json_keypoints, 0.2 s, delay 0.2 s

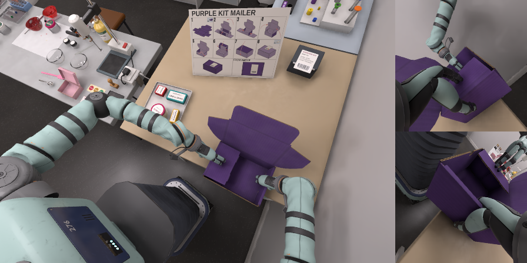R 480 -298 817, 3 -17 -99, -16 97 -17, 6, tips 12 36 103, 17 55 104, 4 54 105. L 423 -72 895, 4 -18 -98, -24 95 -19, 60, tips 13 -6 104, 18 -76 105, 3 -81 105. Base. Camera 346 -177 1623, 17 29 -94, 62 -77 -13
{"right": {"points": [475.7, -278.1, 935.5, 481.9, -310.8, 819.5, 477.9, -285.9, 815.1], "thumb": [12.3, 36.3, 103.4], "index": [17.0, 55.4, 104.3], "middle": [3.6, 53.6, 104.6]}, "left": {"points": [417.3, -50.7, 1013.3, 413.1, -34.4, 888.0, 432.3, -110.5, 902.9], "thumb": [12.8, -5.7, 104.2], "index": [17.9, -75.7, 105.0], "middle": [3.4, -80.8, 105.0]}, "base": [0.0, 0.0, 0.000]}

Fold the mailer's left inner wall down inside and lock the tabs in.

{"right": {"points": [475.7, -280.1, 919.5, 480.1, -310.5, 803.1, 477.0, -291.1, 799.6], "thumb": [13.7, 49.5, 98.1], "index": [17.0, 55.0, 104.2], "middle": [3.8, 45.9, 102.7]}, "left": {"points": [426.2, -59.4, 1002.2, 422.6, -45.7, 878.8, 437.2, -107.6, 888.2], "thumb": [12.8, -14.0, 104.2], "index": [17.2, -67.0, 105.0], "middle": [3.5, -72.6, 105.0]}}
